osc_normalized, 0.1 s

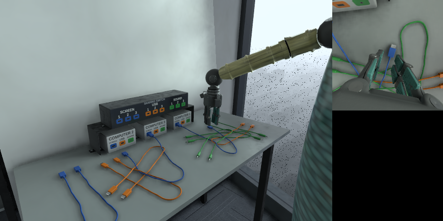R 805 -380 52, 2 0 -100, -24 -97 -1, 32. Camera 79 353 430, 81 -50 -30, -53 -85 -2

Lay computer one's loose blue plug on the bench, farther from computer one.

[-0.001, -0.005, -0.003, 0.000, 0.000, 0.000, 0.43]
